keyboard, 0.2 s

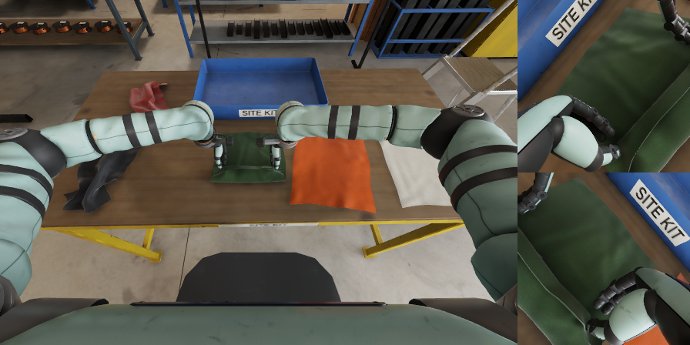R 53 533 351, -2 90 -43, -12 43 90, 15, tips 12 26 104, 18 53 106, 3 56 105. L -121 531 352, 3 90 -43, -10 -43 -90, 13, tips 12 -28 104, 18 -51 105, 3 -55 105. Base. Head 0 55. Camera 557, 0 86 52, 100 0 0

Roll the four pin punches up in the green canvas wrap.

R> d1 r1 w2 i2 z9 thumb 0 2 1 index 0 -1 0 L> r1 w1 i1 z10 thumb -1 -1 0 middle 0 1 0
